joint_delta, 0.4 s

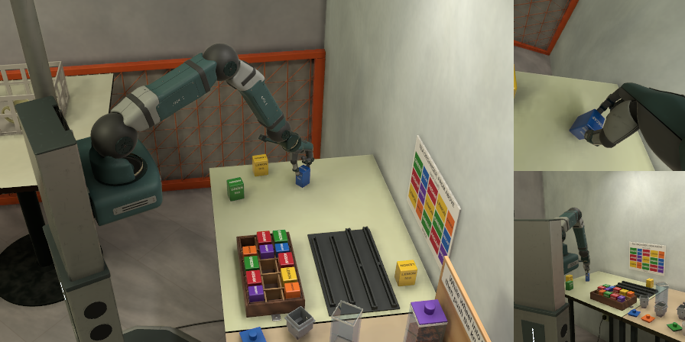R joints -10 67 85 -10 -10, 688 119 64, 3 -10 -99, 95 30 0, 21, tips 15 21 124, 16 72 125, 6 43 71. Torso joints 747. Base. Camera -216 -1348 1356, 36 71 -60, 89 -46 -2

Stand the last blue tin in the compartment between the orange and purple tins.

R499500501497482485t500505499i500496499m500500496 B500500500
